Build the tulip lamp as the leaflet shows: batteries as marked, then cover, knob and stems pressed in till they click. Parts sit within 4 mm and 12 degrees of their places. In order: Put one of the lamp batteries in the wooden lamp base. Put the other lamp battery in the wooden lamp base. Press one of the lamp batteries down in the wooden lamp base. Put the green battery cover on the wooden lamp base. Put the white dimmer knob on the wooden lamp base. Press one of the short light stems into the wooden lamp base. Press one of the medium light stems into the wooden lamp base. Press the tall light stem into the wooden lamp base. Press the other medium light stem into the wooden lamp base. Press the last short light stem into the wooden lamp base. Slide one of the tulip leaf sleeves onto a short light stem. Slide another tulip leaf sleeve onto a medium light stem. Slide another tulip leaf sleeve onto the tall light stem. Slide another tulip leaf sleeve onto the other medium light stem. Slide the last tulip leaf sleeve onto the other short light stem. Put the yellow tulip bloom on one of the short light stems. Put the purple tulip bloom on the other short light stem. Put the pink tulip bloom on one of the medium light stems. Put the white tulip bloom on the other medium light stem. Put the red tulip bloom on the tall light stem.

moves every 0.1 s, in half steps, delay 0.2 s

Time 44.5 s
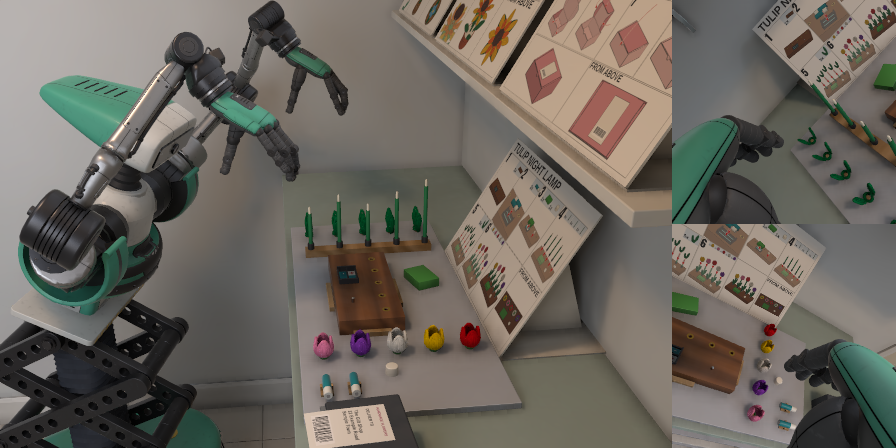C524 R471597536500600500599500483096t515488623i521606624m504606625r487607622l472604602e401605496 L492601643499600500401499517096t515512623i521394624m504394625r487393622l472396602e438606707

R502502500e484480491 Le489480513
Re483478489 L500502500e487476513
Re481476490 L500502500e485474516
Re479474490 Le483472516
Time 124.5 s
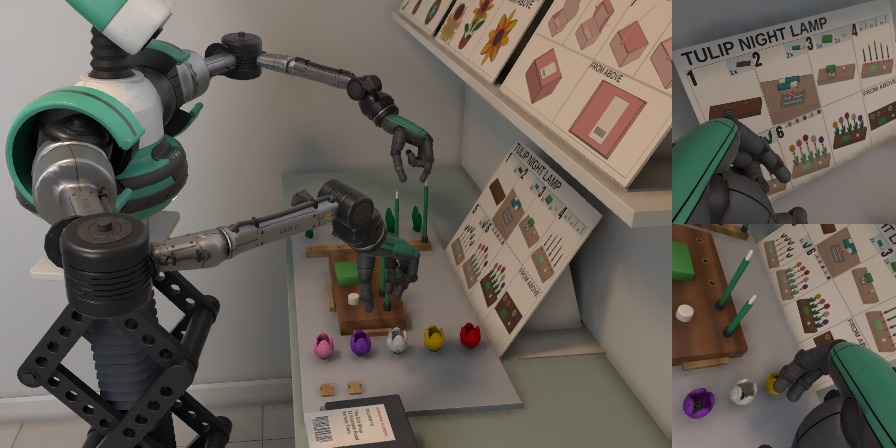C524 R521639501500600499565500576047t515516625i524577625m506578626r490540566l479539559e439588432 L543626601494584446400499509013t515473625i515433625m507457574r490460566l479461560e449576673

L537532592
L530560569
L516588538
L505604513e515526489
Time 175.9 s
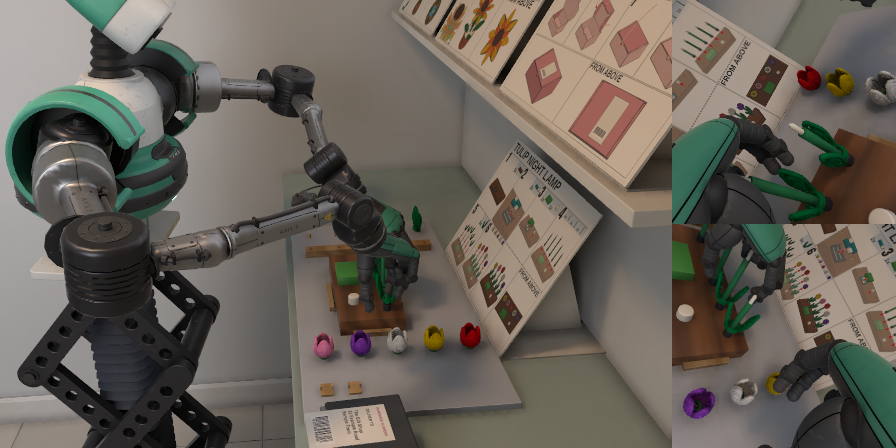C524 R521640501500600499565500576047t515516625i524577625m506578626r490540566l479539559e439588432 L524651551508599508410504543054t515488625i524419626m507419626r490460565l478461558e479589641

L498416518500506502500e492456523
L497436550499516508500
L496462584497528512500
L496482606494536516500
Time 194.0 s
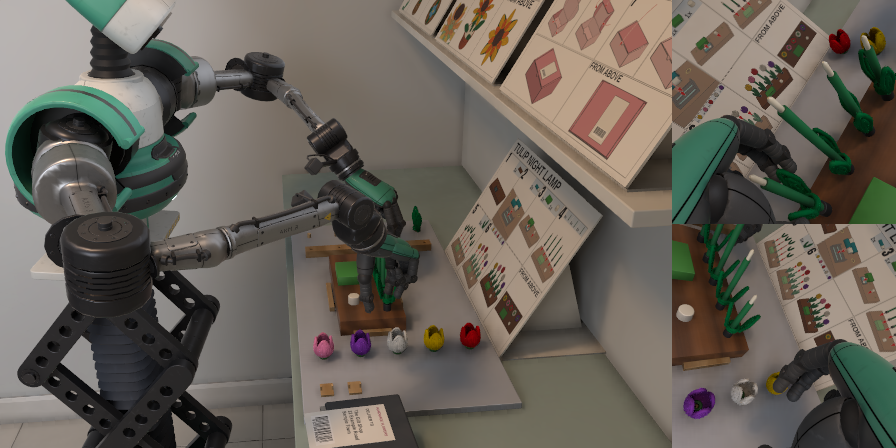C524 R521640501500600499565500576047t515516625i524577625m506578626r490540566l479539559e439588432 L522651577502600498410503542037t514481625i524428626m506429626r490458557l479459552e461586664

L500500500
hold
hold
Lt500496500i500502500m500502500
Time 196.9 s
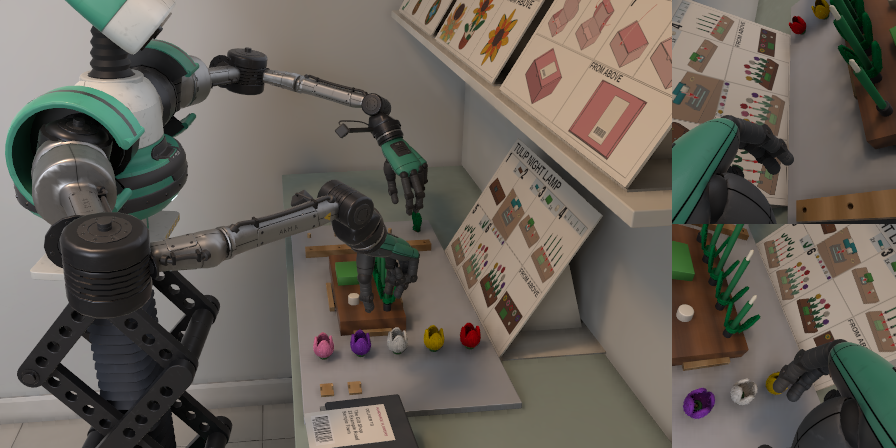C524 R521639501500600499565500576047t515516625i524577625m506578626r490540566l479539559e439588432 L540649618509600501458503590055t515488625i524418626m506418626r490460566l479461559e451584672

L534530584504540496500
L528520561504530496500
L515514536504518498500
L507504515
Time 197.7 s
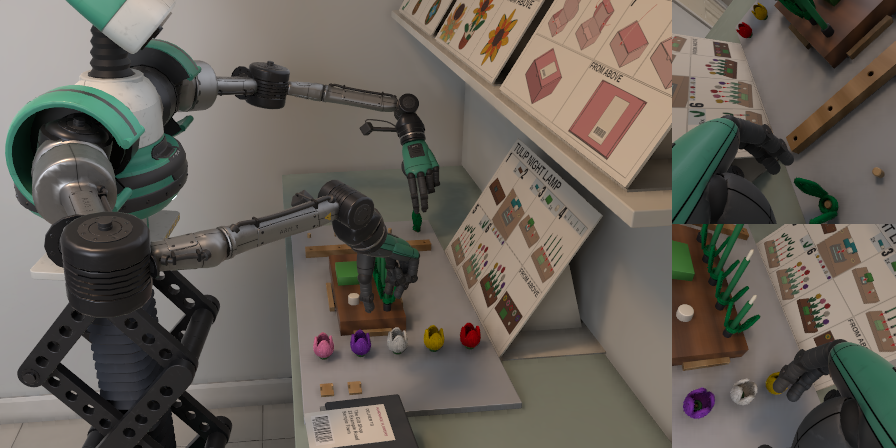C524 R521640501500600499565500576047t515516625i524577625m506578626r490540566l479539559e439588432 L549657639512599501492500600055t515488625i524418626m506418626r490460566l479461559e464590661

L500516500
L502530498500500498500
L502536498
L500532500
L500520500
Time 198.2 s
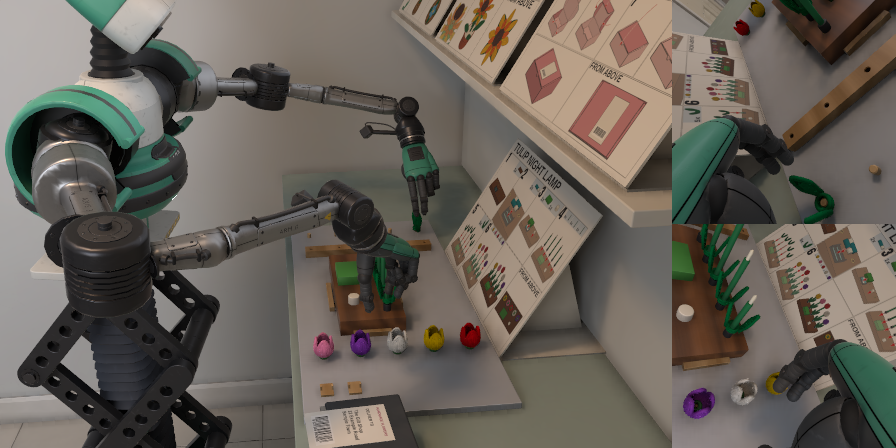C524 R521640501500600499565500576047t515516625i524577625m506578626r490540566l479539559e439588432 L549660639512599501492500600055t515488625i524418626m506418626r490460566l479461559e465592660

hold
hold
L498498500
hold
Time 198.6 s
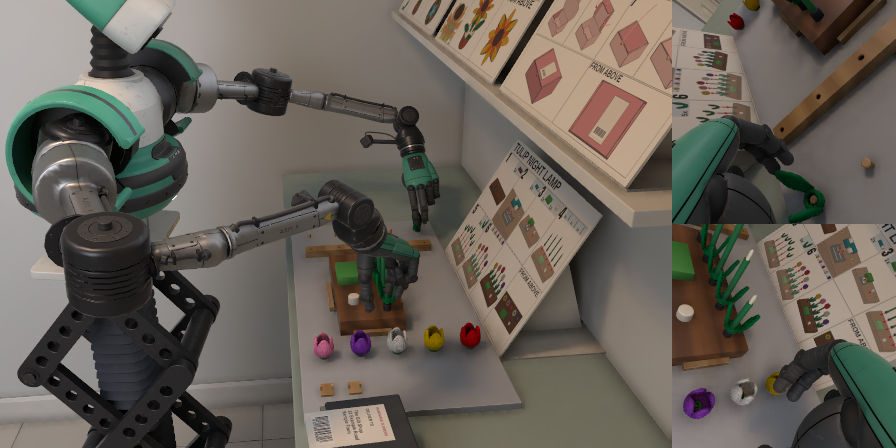C524 R521640501500600499565500576047t515516625i524577625m506578626r490540566l479539559e439588432 L549664639513599501492500600055t515488625i524418626m506418626r490460566l479461559e465594659

hold
Lt500495500i500505500m500505500
hold
Li500505500m500506500
Lt500496500i500506500m500506500
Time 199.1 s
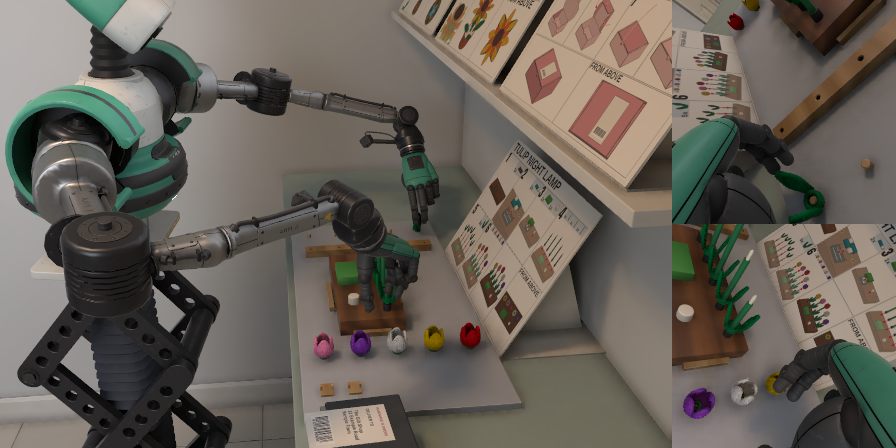C524 R521640501500600499565500576047t515516625i524577625m506578626r490540566l479539559e439588432 L549664639513599501492500600052t515487625i524419626m506419626r490460566l479461559e465594659

Lt500496500i500506500m500506500
Lt500496500i500507500m500506500
Lt500500499i500504500m500506500
Lt500497499i499503499m500501499
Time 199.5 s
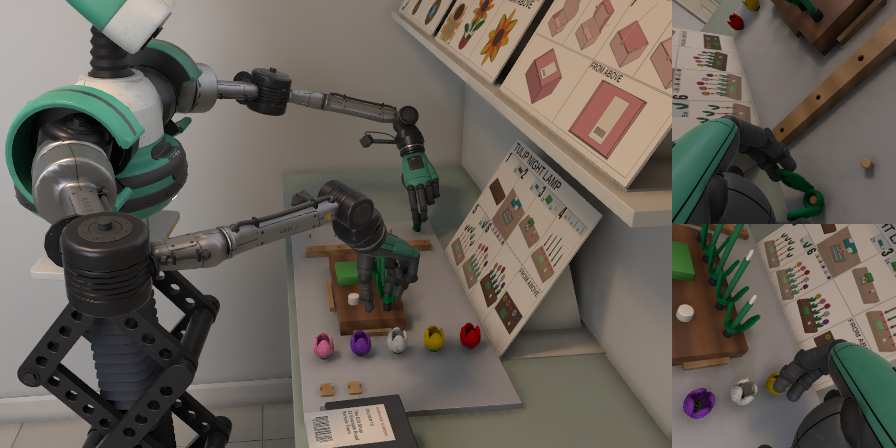C524 R521640501500600499565500576047t515516625i524577625m506578626r490540566l479539559e439588432 L549664639513599501492500600039t515482625i524427626m506427626r490460566l479461559e465594659

Lt500491499i499504499m500502499r500500498l500500499
Lt500490499r500500497l500500497
L500488500m500503499l501500497
L500466500t501492499i500505499r500500497
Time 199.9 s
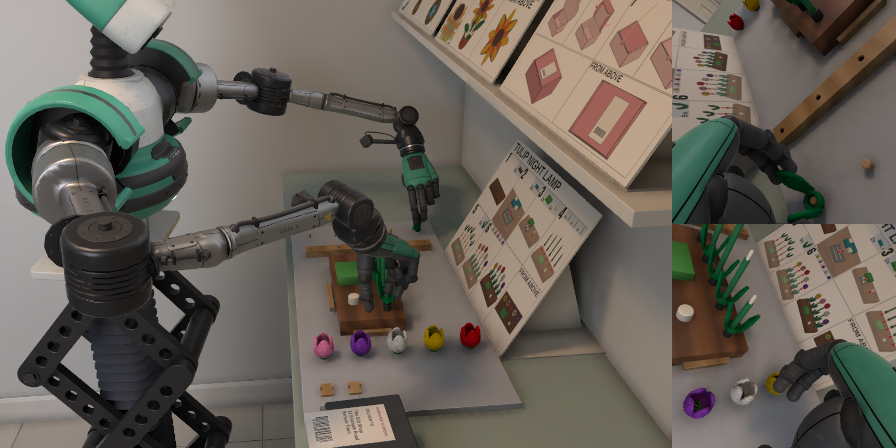C524 R521640501500600499565500576047t515516625i524577625m506578626r490540566l479539559e439588432 L549664639513599501492500600037t515482624i524429626m506430625r490460566l479461559e465594659

L500440498500490500500r500500497l501499498
L496420496500474500500i499505499l500500498e466458541
L486416477500460500500t502492499r500500497l500500498
L469426447500452500500
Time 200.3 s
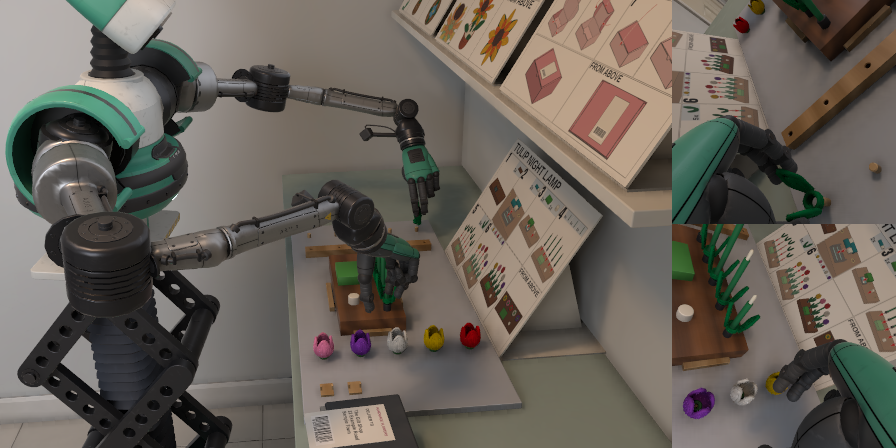C524 R521640501500600499565500576047t515516625i524577625m506578626r490540566l479539559e439588432 L549658639513599501490500599036t514481624i524429626m506430625r490460562l479461556e464591661

L454444419500450500500r499499498l500499498
L447456406498450500500
L445462400496452500500
L445464398496452502500r500499499l500499499
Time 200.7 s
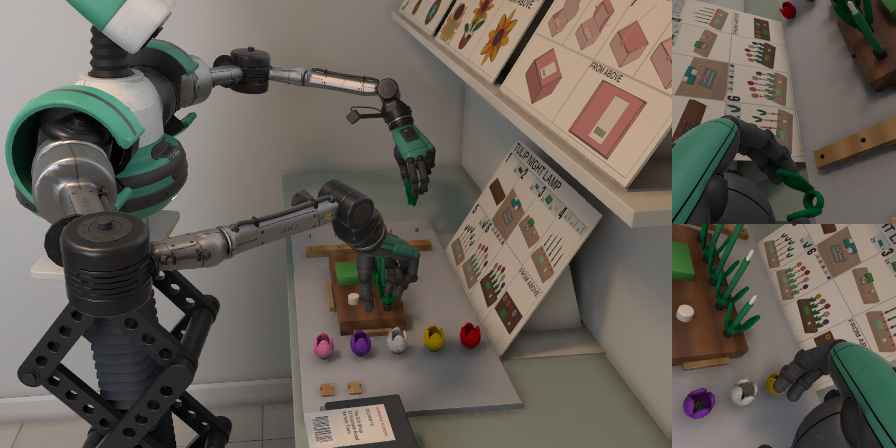C524 R521639501500600499565500576047t515516625i524577625m506578626r490540566l479539559e439588432 L544644631512599507460499592036t515481624i524429626m506430625r490460559l479460553e452583671

L445466398498452502500
L445466400500452502500
L447466404500454500500e521484490
L450466409500454500500e536482481
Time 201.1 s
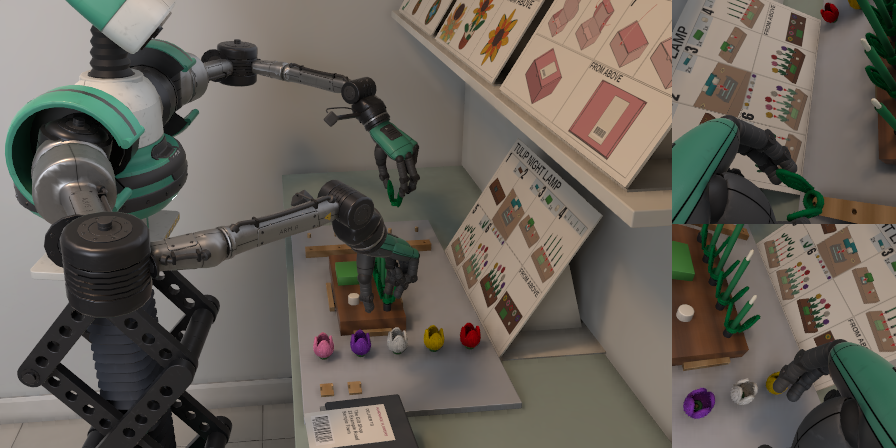C524 R521640501500600499565500576047t515516625i524577625m506578626r490540566l479539559e439588432 L532636609509599510429499571036t515481624i524429626m506430625r490459558l478459552e447580675

L457472424500460500500
L469480443500470502500
L483488466498482502500
hold
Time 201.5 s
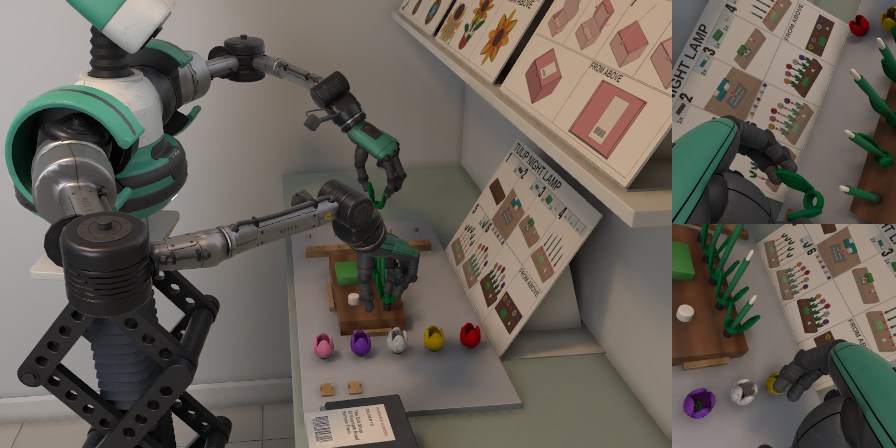C524 R521639501500600499565500576047t515516625i524577625m506578626r490540566l479539559e439588432 L523630593506599512413499550036t515481624i524429626m506430625r490458558l478459552e452577671

L498498498500498500500
hold
hold
L498508504496496498500
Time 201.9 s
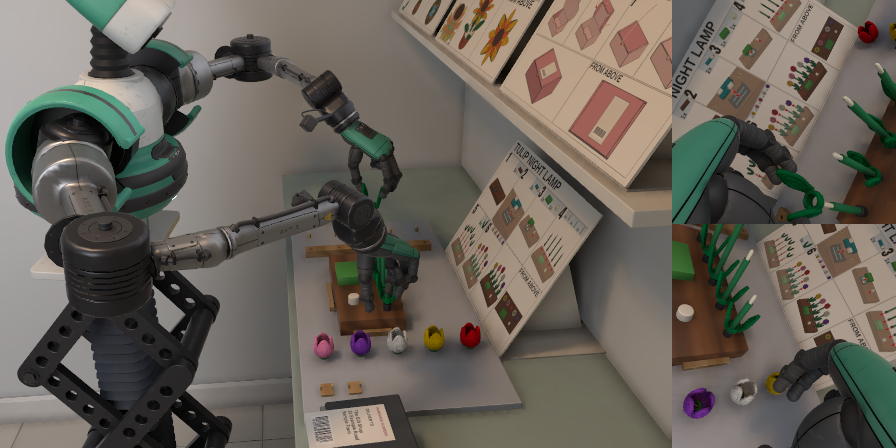C524 R521640501500600499565500576047t515516625i524577625m506578626r490540566l479539559e439588432 L521628589505599512410499543036t515481624i524429626m506430625r490458558l478459552e455577669

L497516506492492497500
L497526506
L500530502496498500500
L500534500
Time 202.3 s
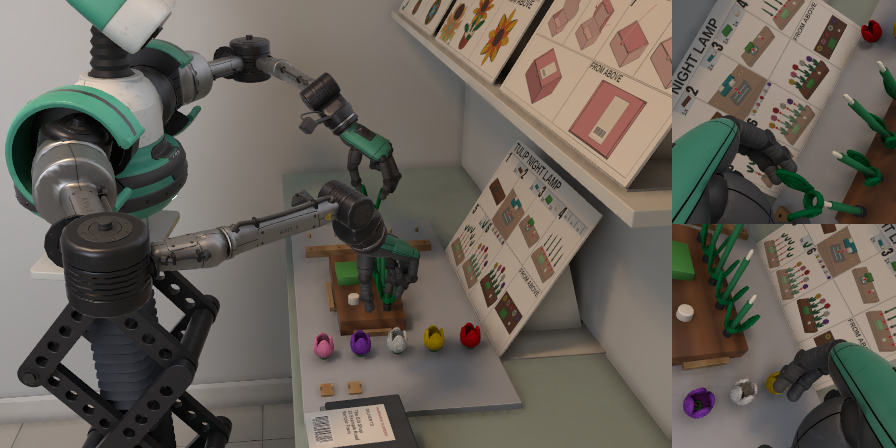C524 R521640501500600499565500576047t515516625i524577625m506578626r490540566l479539559e439588432 L521630590506599510408501540036t515481625i524429626m506430625r490458558l478459552e454577670

L500536500
L500544500
L500554500
L500560500
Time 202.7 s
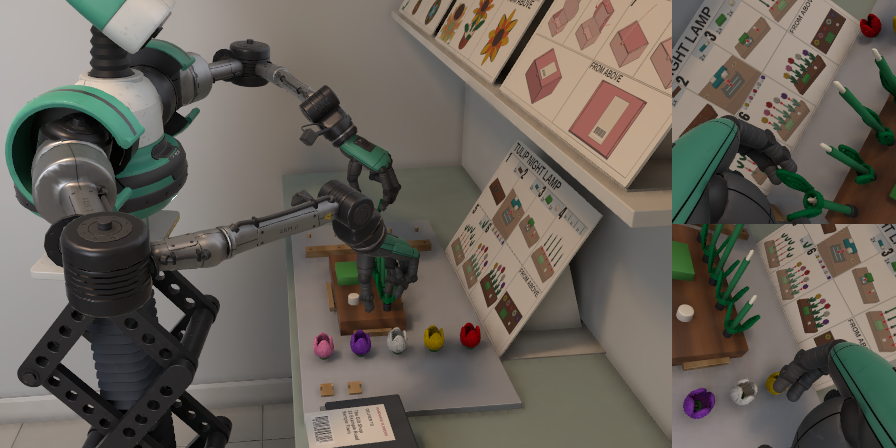C524 R521640501500600499565500576047t515516625i524577625m506578626r490540566l479539559e439588432 L521636590506599508408502539036t515481625i524429626m506430625r490458558l478459552e454580670

L498560500e507514495
L498552502
L500536500
L500520500
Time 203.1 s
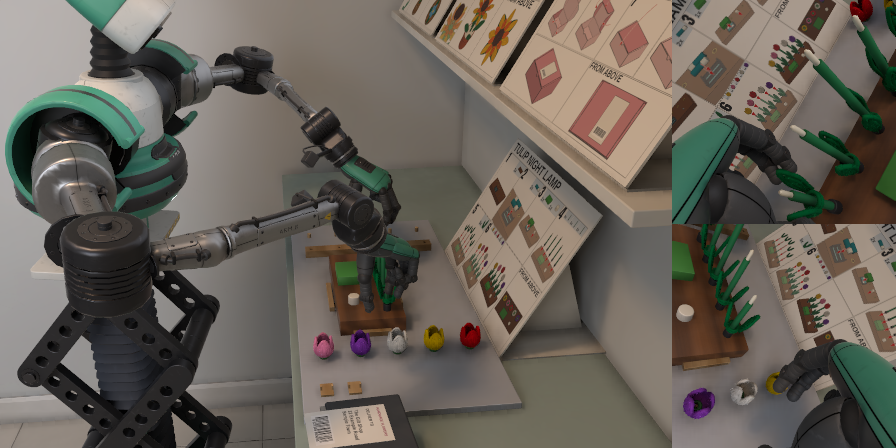C524 R521640501500600499565500576047t515516625i524577625m506578626r490540566l479539559e439588432 L520649590506599509408502539036t515481625i524429626m506430625r490458558l478459552e455584669

hold
hold
hold
Lt500496500i500502500m500501500
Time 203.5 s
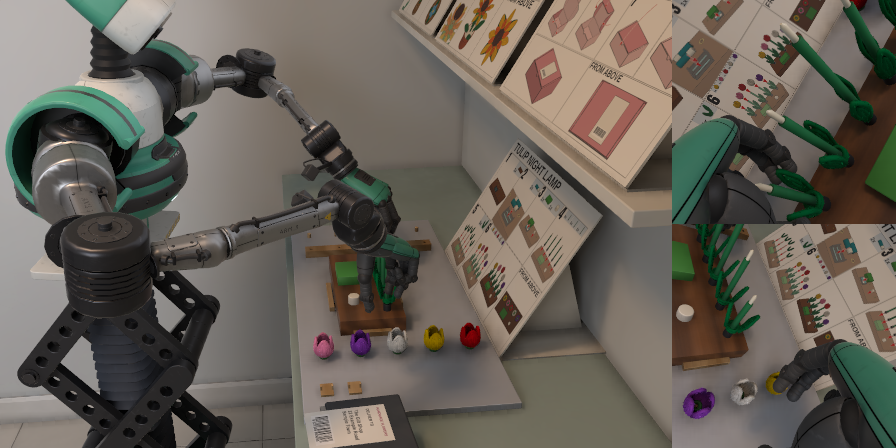C524 R521639501500600499565500576047t515516625i524577625m506578626r490540566l479539559e439588432 L521653590506599508408502539036t515481624i524429626m506430625r490458558l478459552e455585669

Lt500500499i500501500m500501500
Lt500501500i500499500m500499500
Lt500501500i500498500m500498500
Lt500502500i500497500m500497500
Lt500503500i500497500m500497500
Lt500507500i500491500m500491500r500500502l500501502
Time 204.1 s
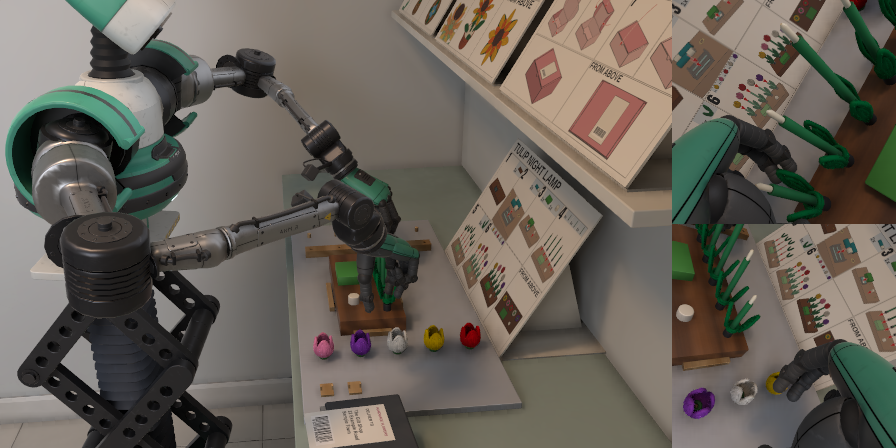C524 R521640501500600499565500576047t515516625i524577625m506578626r490540566l479539559e439588432 L521653590506599508408502539040t515483624i524428626m506429625r490458558l478459552e455585669

Lt500504500r500500504l500501504
Li500495500r500501503l500501503
Lr500500502
R506504505 L500488500r500500502l500500502
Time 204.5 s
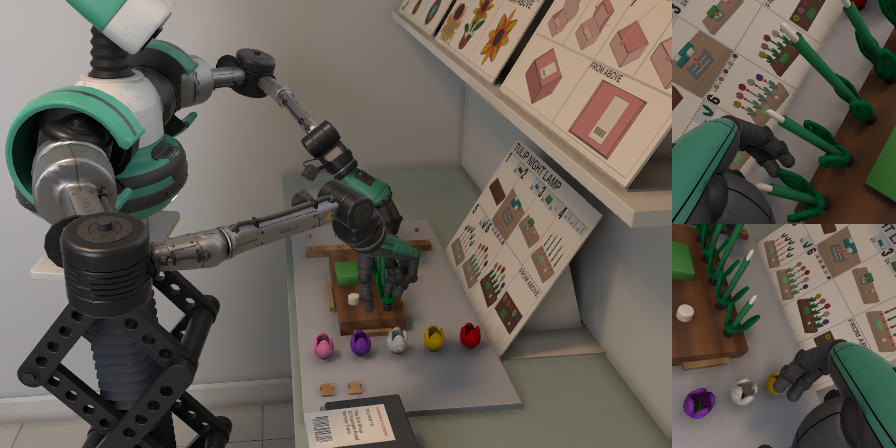C524 R521640501500600499565500576047t515516625i524577625m506578626r490540566l479539559e439588432 L521653590506599508408502539053t515488624i524420626m506420626r490459560l478460554e455585669

R519514512 L500468500i500500499r500500502
R534528521 L498446504r500500502
R549540531500498500500 L495430508500502500500r500500502l501500502
R559548538 L485432529498508502500r500500502
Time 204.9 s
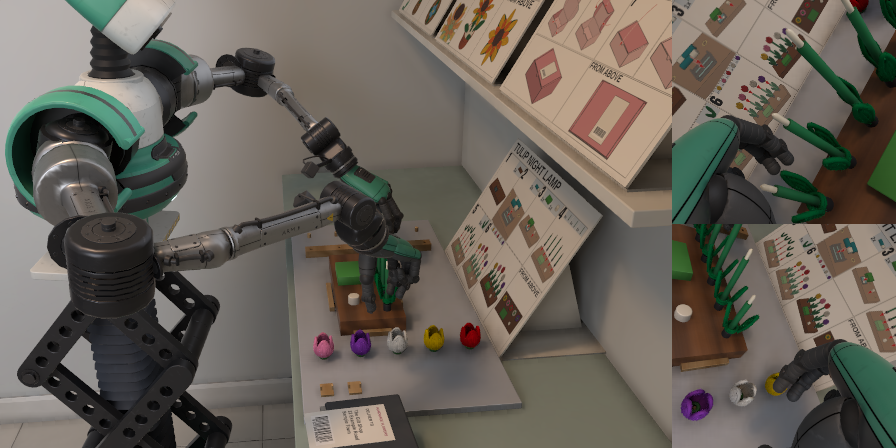C524 R522641502500600499565500576047t515516625i524577625m506578626r490540566l479539559e441589433 L521650590506599508408502539054t515488624i524419626m506419625r490459563l478460557e455584669

R564554540 L466454559493518507500
R564552542 L451476588491524509500r500501501l500501501
R558546540 L444482597489528509500r500501501
R547538531 L445484595489530509500
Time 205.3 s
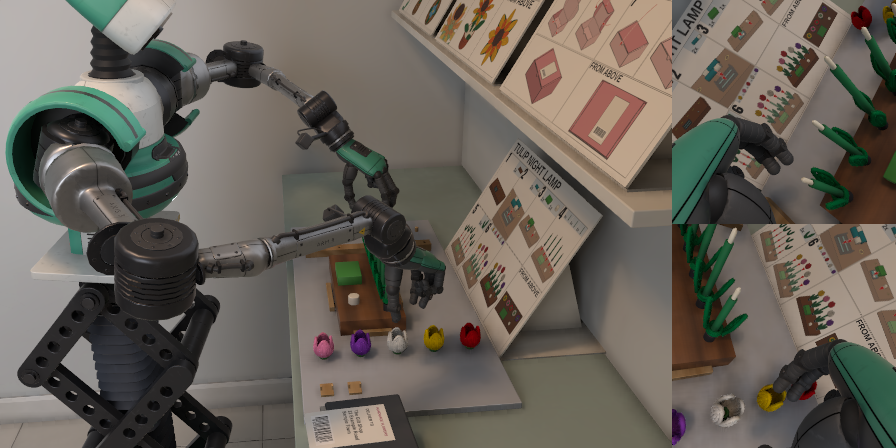C524 R533650508499600500565501576047t515516625i524577625m506578626r490540566l479539559e452594441 L517639595505600507410501544055t515488624i524418625m506419625r490459565l479460559e446580675

R534528519 L445484593491530511500
R521516512 L447486591491528511500
R510506505 L452486586491526511500
L459490572491522509500
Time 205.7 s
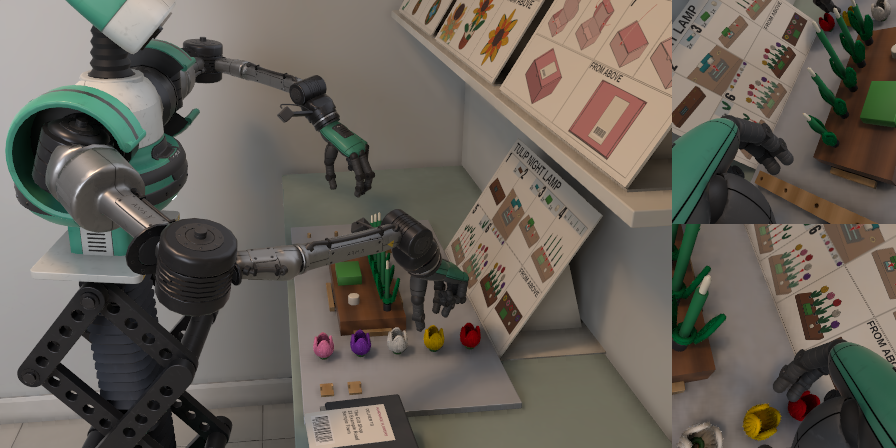C524 R543658515499600499565501576047t515516625i524577625m506578626r490540566l479539559e460599450 L506635614499600499421500561055t515488624i524418625m506419625r490460566l478461559e422579682

L469492551493516505500
L483496533498510504500
L493498513e494506501
Le502508502
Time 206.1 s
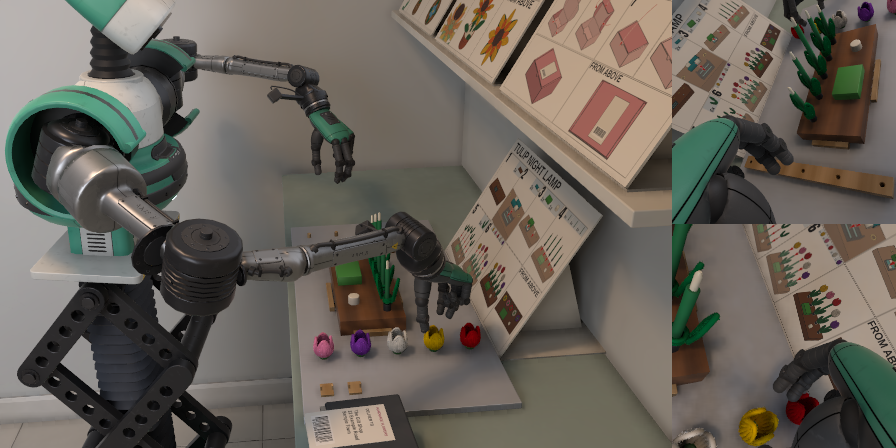C524 R545659516500600499565500576047t515516625i524577625m506578626r490540566l479539559e461599451 L497633629494600494432500573055t515488624i524419625m506419625r490460566l478461559e408579682

hold
hold
R500518502500502500500
R500534500
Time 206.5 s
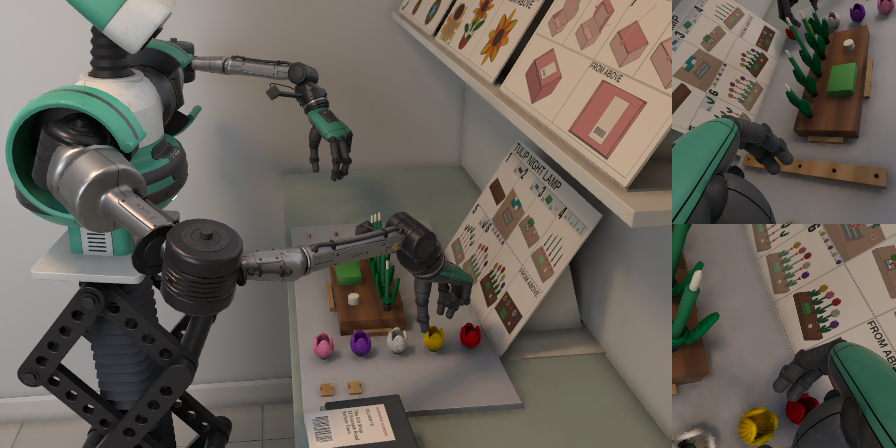C524 R545659515500600499565500576047t515516625i524577625m506578626r490540566l479539559e461599451 L497632630493600494433499574055t515488624i524418625m506419625r490460566l478461559e408580682

R500544500500502500500e501510506 L500500500
R500536498
R500520500
R498508500
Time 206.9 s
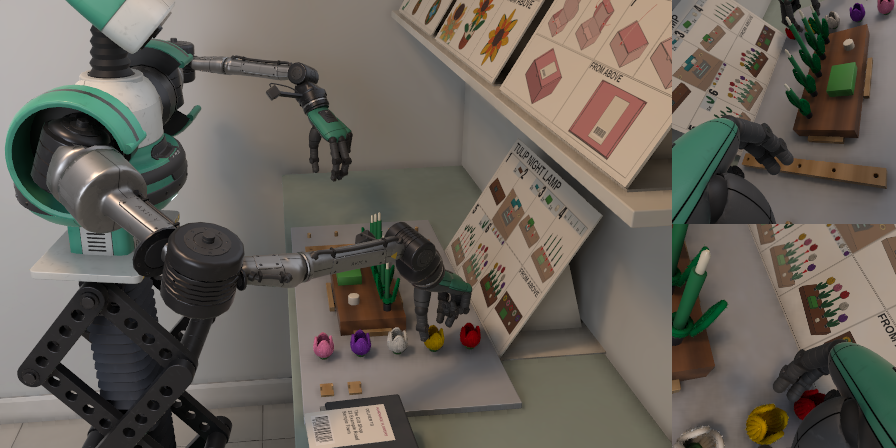C524 R545665516500600499566501575047t515516625i524577625m506578626r490540566l479539559e461601453 L497633630493600494433499574055t515488624i524418625m506419625r490460566l478461559e408580682

hold
hold
hold
Rt500505500i500495500m500495500
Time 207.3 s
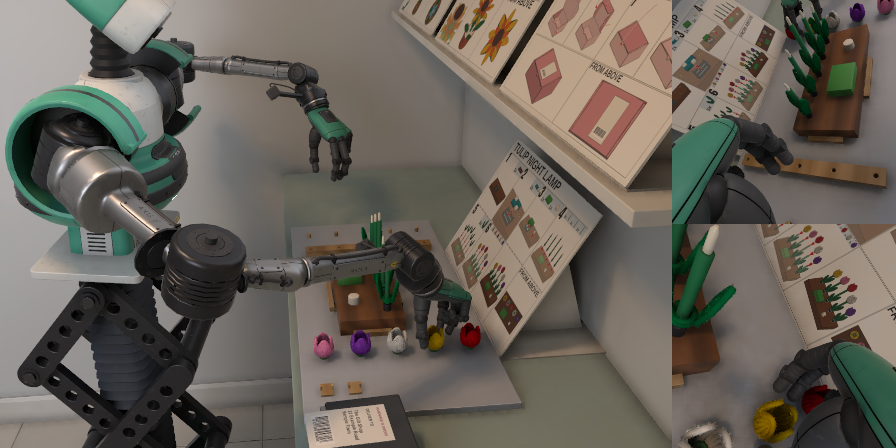C524 R545667516500600499566500575047t515516625i524577625m506578626r490540566l479539559e461602453 L497633630493600494433499574055t515488624i524418625m506419625r490460566l478461559e408580682

hold
Rt500505500i500495500m500495500
Rt500505500i500495500m500494500
Rt500505500i500495500m500494500
Rt500505500i500495500m500494500
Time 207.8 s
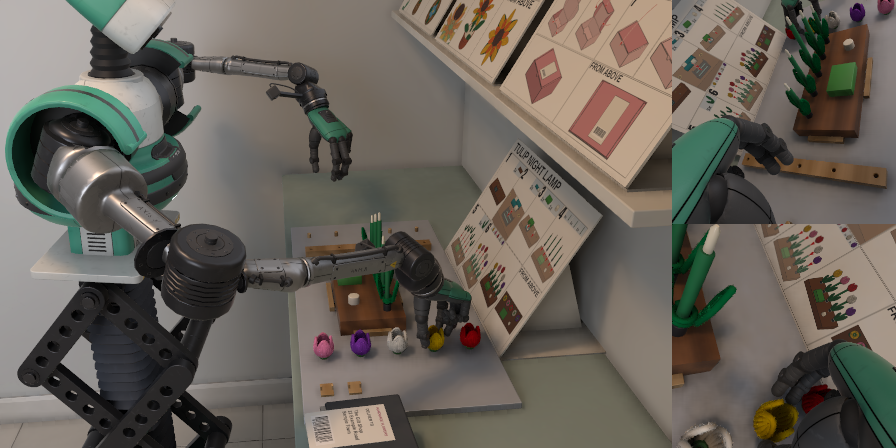C524 R545667516500600499566500575038t515520625i524572625m506573626r490540566l479539559e461602453 L497633630493600494433499574055t515488624i524418625m506419625r490460566l478461559e408580682

Rt499500500i500494500m500494500
Rt500502499i499499499m500499499
Rt500508498i499498499m500498498r500500498l500500499
Rm500499499r500500497l500500498
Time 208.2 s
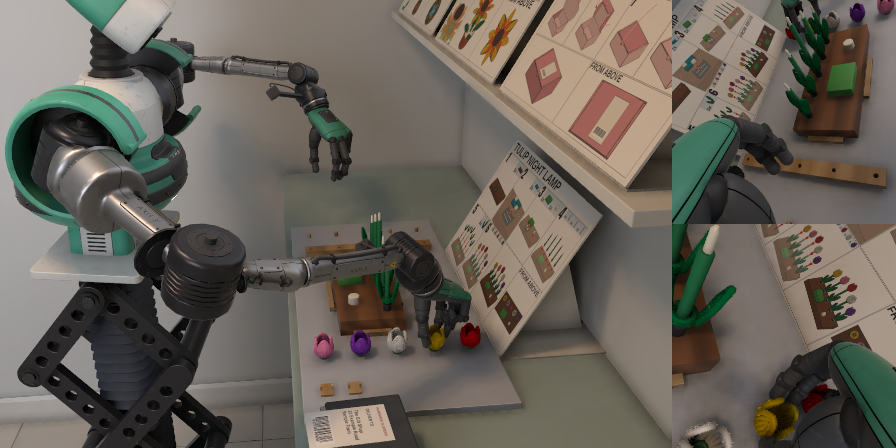C524 R545667516500600499566500575029t515523625i524567626m506567626r490540566l479539559e461602453 L497633630493600494433499574055t515488624i524418625m506419625r490460566l478461559e408580682

R500488500l500500497
R500468500t501506499r500500497
R502442500m500497499r500500497l501501498
R500420500
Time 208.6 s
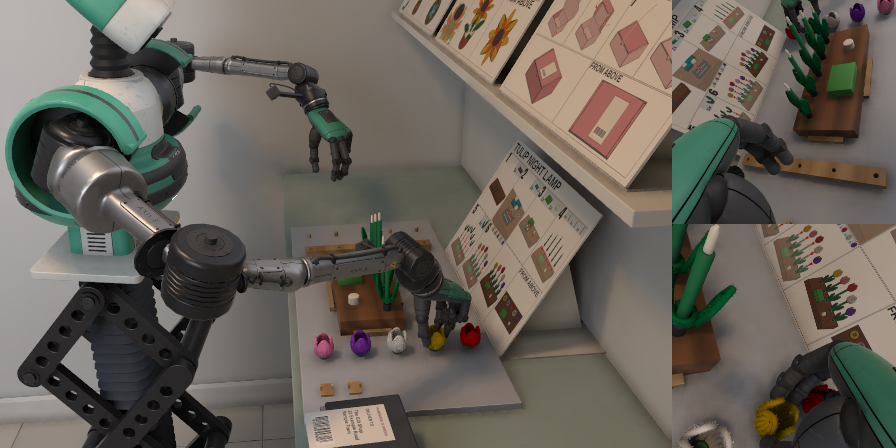C524 R544667516500600499566500575029t515524624i524568625m506568625r490540564l479539557e461601453 L497633630493600494433499574055t515488624i524418625m506419625r490460566l478461559e408580682

R500402500
R500392500t500506499r500501499l500501499
R500388500e505454490
R500386500e507452495
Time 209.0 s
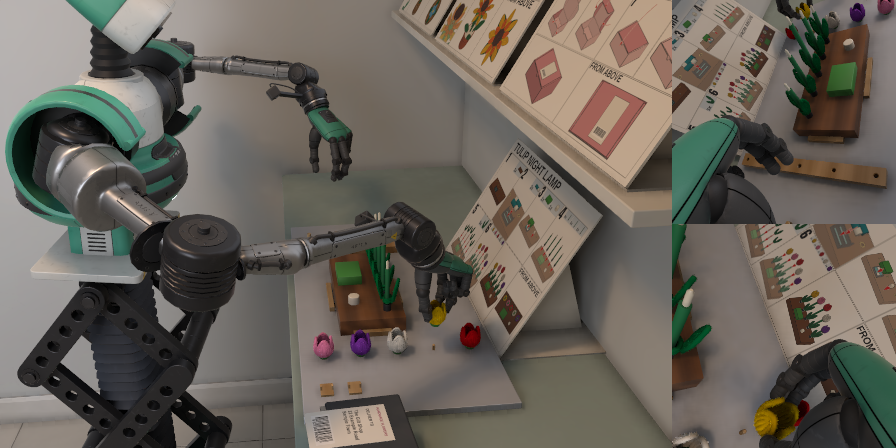C524 R545652516501600499566500575029t515524624i524568625m506568625r490540561l479540555e461596450 L497633630492600494433499574055t515488624i524418625m506419625r490460566l478461559e408580682

R497388510e510456501
R492396525e513462507
R483420553e519470516
R476454582e526480527
